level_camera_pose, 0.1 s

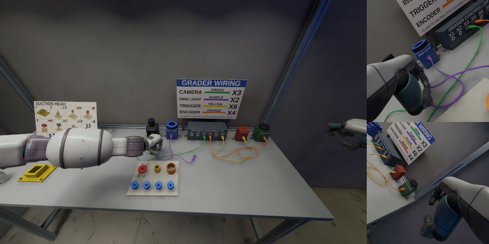R 710 393 420, 13 90 42, -45 -32 83, 17, tips 24 32 133, 25 84 135, 9 55 93. L -156 583 525, 6 98 20, -22 21 -95, 0, tips 25 -47 134, 29 -64 136, 9 -56 79. Base. Camera 1494, 0 57 82, 100 0 0
R678598355513590542455468583017t500500500i500500500m500500500 L461646381506598520478521405000t500500500i500500500m500500500 B500500500

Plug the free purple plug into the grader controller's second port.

Rt500499500 Lt500493496i501508495
